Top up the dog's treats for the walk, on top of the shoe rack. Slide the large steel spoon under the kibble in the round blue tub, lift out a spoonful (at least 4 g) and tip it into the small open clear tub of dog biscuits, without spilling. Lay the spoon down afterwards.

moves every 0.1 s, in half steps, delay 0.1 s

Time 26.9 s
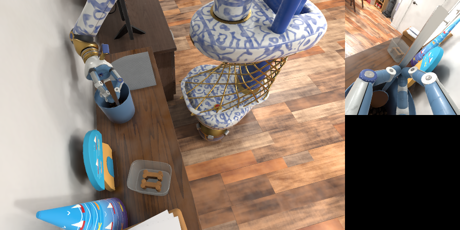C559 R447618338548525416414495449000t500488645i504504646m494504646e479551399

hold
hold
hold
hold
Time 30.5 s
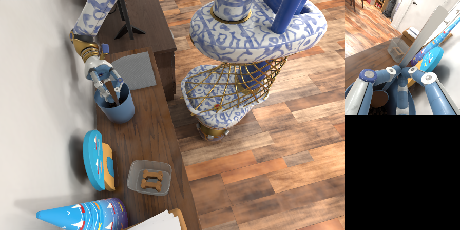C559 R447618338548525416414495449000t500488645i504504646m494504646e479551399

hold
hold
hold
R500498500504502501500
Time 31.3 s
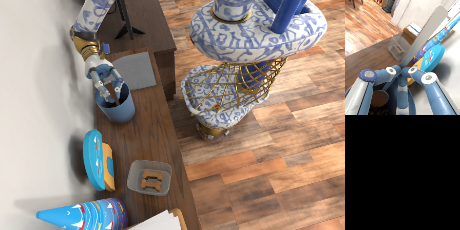C559 R447618338545531416413495452000t500488645i504504646m494504646e481547397

R499502498513504507500
R500502498513504507500
R500502498513506507500
R500502500513506507500
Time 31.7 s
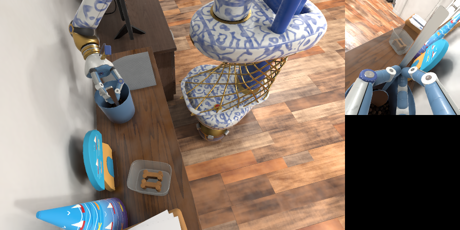C559 R447619338539542418411495455000t500488645i504504646m494504646e484541395

R498502500513504505500
R498502500513504505500
R498502500513506507500
R498504501511506505500
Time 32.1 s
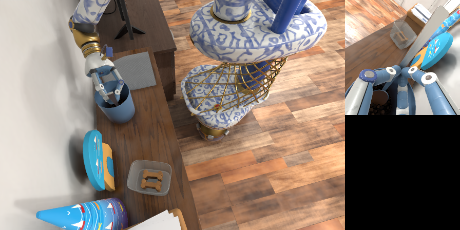C559 R446620338534550421410495458000t500488645i504504646m494504646e487537393

R498502501511504505500
R500504502511504505500
R500504502511506505500
R497504503509506504500
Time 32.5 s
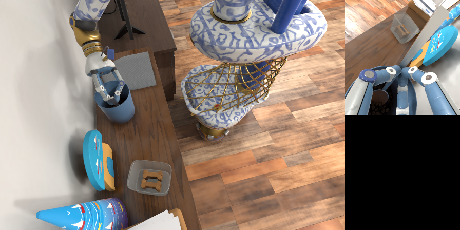C559 R446621338529558424408495461000t500488645i504504646m494504646e490534391

R498504501509504504500
R497504503509504504500
R499504504510504502500
R499504504510504502500
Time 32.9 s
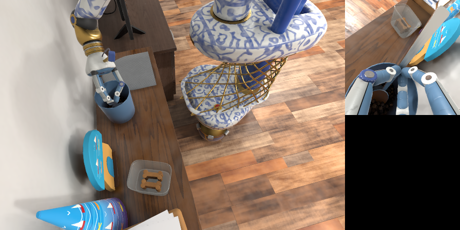C559 R445623339525563427407495464000t500488645i504504646m494504646e492532390

R497502503509504504500
R497500505505504503500
R499498506
R499498504
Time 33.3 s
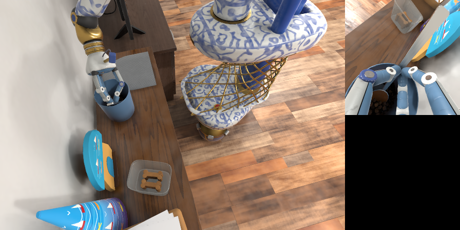C559 R445623340522566428406494466000t500488645i504504646m494504646e493531389

R500498502e503502495
R500498502500502500500
hold
hold
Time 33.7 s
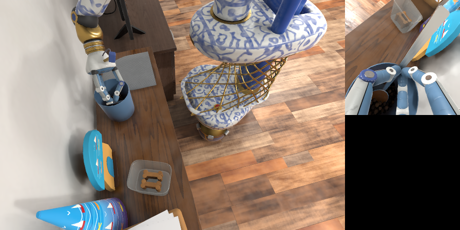C559 R444623340521566428406494467000t500488645i504504646m494504646e494531389

hold
hold
hold
hold
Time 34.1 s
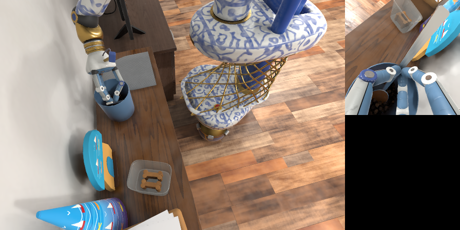C559 R444623340521566428406494467000t500488645i504504646m494504646e494531389

hold
hold
hold
hold
